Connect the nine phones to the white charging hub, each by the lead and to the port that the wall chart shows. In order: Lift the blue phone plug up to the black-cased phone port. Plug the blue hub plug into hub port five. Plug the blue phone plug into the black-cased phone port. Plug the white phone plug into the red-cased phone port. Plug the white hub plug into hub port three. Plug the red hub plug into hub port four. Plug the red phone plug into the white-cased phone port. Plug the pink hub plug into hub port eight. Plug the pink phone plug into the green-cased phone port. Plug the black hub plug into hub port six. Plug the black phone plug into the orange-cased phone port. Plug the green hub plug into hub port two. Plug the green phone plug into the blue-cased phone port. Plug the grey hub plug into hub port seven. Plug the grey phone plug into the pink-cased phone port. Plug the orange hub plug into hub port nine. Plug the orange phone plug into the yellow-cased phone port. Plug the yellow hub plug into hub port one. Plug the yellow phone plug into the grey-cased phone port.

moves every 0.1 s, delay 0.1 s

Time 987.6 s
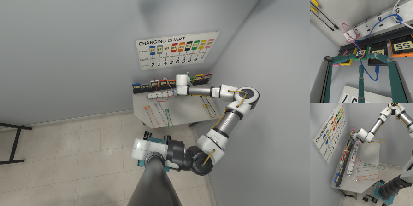C569 R575729393539578548430492571039t500474700i522513700m478513700e614636308

R501509503507505497500e499519505
R501508503507504497500e500522504
R501507502505504498500e502521502
R501504502e503515500
R501503502e503509499
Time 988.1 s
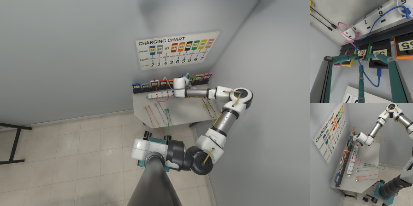C569 R577732395546572552434488574039t500474700i522513700m478513700e613643310

R502502502e502506499
R501502502501500500500e500502500
Re502501499
R499500500
hold
